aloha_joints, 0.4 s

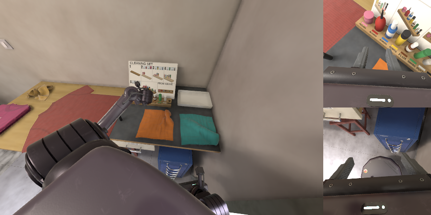R joints -43 2 -21 131 -36 -65 5, 243 26 46, 20 52 -83, 73 -65 -23, 110. L joints -6 38 16 112 -58 -90 -61, 452 503 143, 30 64 -70, 92 -40 3, 40. Torso joints 841. Base. Head 38 48. Camera 114 51 670, 52 41 -75, 62 -79 0
[-0.097, 0.662, 0.274, 1.958, -1.016, -1.564, -1.057, 0.36, -0.746, 0.027, -0.359, 2.294, -0.630, -1.136, 0.096, 1.00, 0.841, 0.000, 0.000, 0.000, 0.667, 0.841]

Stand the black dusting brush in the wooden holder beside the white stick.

[-0.281, 0.420, 0.624, 2.105, -1.030, -1.628, -1.213, 0.36, -0.745, 0.026, -0.359, 2.292, -0.630, -1.137, 0.096, 1.00, 0.841, 0.000, 0.000, 0.000, 0.666, 0.841]
